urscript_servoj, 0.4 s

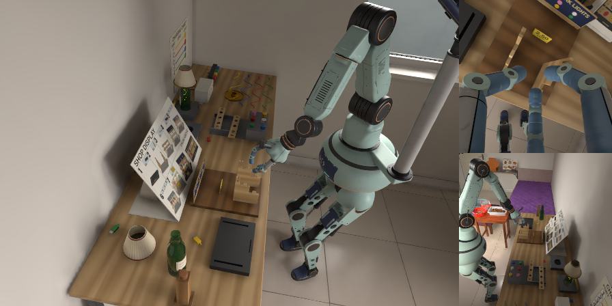R joints -23 17 133 80 -25 47, 441 89 178, 54 -19 -82, -34 -94 -1, 27, tips 0 -21 146, 18 11 146, -18 11 146. Torso joints 291. Base. Camera 793 870 971, -22 -72 -66, -97 22 9
servoj([-0.4004, 0.2956, 2.3286, 1.4045, -0.4384, 0.8161])
rq_move(207)
set_thumb([0.000, -0.021, 0.146])
set_index([0.018, 0.011, 0.146])
set_middle([-0.018, 0.011, 0.146])
set_torso([0.291])
set_base([0.000, 0.000, 0.0000])

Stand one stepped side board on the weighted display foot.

servoj([-0.4962, 0.3498, 2.3203, 1.3606, -0.5498, 0.9433])
set_thumb([0.000, -0.021, 0.147])
set_index([0.019, 0.011, 0.147])
set_middle([-0.019, 0.011, 0.147])
set_base([0.000, 0.000, -0.0001])
